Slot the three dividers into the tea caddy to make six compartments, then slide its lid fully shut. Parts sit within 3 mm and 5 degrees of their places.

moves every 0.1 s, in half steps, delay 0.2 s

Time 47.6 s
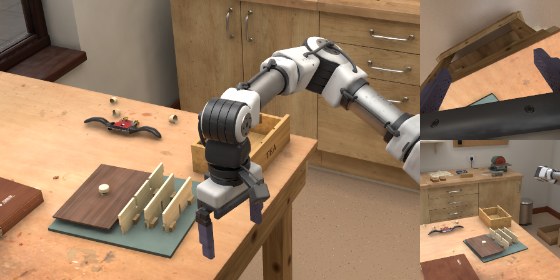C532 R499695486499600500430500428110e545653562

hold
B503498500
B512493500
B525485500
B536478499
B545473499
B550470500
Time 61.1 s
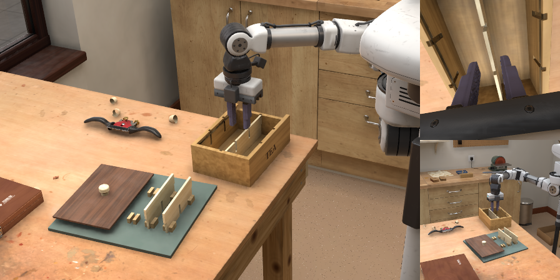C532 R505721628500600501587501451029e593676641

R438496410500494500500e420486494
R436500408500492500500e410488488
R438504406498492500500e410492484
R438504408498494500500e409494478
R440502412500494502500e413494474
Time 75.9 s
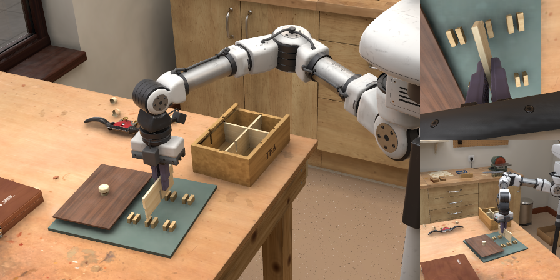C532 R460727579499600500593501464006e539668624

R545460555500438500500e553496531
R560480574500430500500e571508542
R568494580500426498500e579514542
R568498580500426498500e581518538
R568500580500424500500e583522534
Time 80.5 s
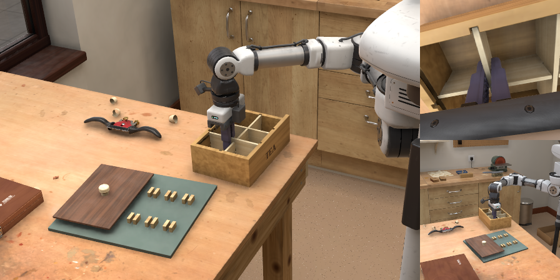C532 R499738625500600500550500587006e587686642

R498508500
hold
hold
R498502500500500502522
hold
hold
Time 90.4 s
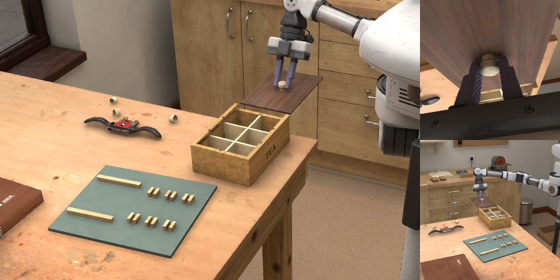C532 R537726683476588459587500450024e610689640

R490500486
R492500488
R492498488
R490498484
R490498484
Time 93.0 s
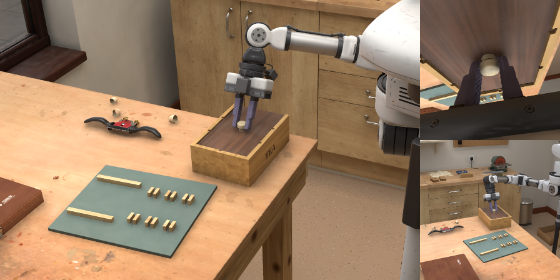C532 R507727631476588459587500450024e608693640

hold
hold
R500500500500500500536
hold
hold
hold
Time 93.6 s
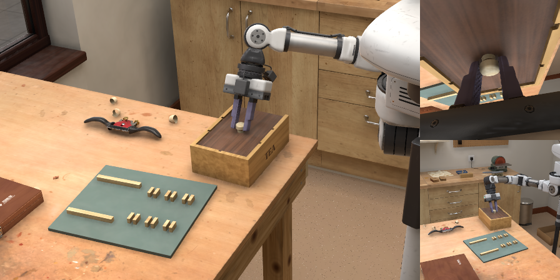C532 R506727630476588459587500450024e608693640

R500500500
hold
hold
hold
R502478504
R504452508
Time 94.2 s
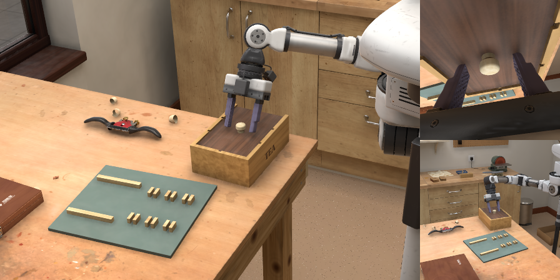C532 R506727630476588459587500450060e608693640

R506430510e498460502
R508418514
R508420514
R506434510e494462500
R504450508e494468500
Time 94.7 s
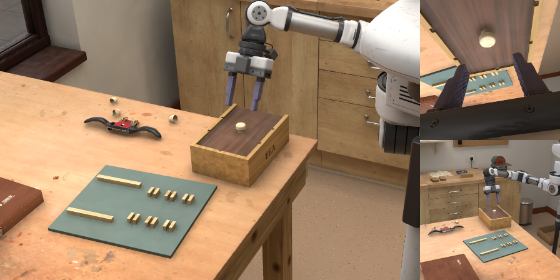C532 R508709633476588459587500450060e607684640

R504464506e500480498
R502482502
hold
hold
hold
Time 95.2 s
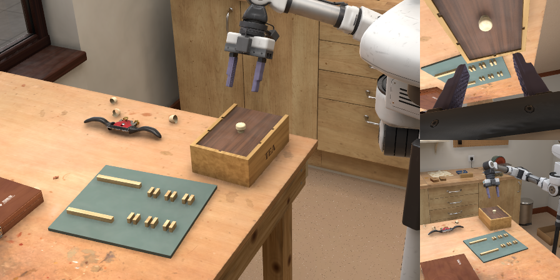C532 R509700634476588459587500450060e606679640

hold
hold
hold
hold
hold
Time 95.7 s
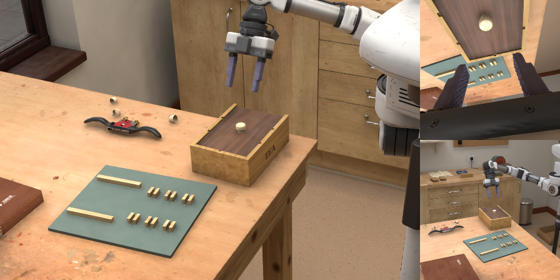C532 R508701634476588459587500450060e606679640

hold
hold
hold
hold
hold
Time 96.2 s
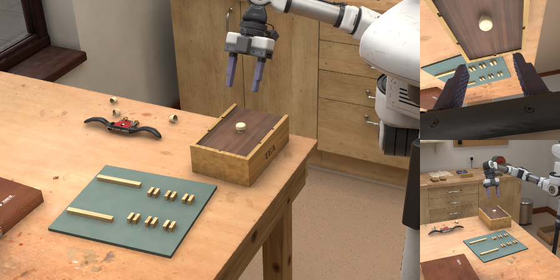C532 R508701634476588459587500450060e606679640

done
